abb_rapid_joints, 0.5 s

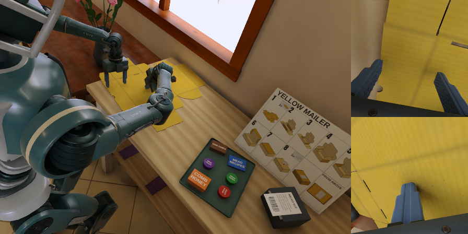R joints 73 0 -84 42 -84 56 -126, 601 83 16, 11 52 -85, -31 -79 -53, 0. L joints 80 42 -94 89 -87 77 -55, 480 183 29, -9 -15 -98, 98 -21 -6, 80. Torso joints 358. Base. Camera -77 -538 773, 60 36 -71, 66 -73 18
T_ROB_R: MoveAbsJ [72.7,0.0,-83.9,41.8,-83.9,56.2,-126.1], vmax, fine, tool0;
T_ROB_R: g_MoveTo 0.0;
T_ROB_L: MoveAbsJ [80.0,42.1,-93.6,89.5,-87.3,76.9,-55.4], vmax, fine, tool0;
T_ROB_L: g_MoveTo 80.2;
Set_torso [357.5];
Set_base [0.0,0.0,0.0];

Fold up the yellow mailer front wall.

T_ROB_R: MoveAbsJ [71.7,1.5,-84.3,43.9,-83.6,57.4,-127.1], vmax, fine, tool0;
T_ROB_L: MoveAbsJ [77.9,41.5,-94.1,89.7,-87.9,75.2,-53.3], vmax, fine, tool0;
Set_base [0.1,0.1,0.0];
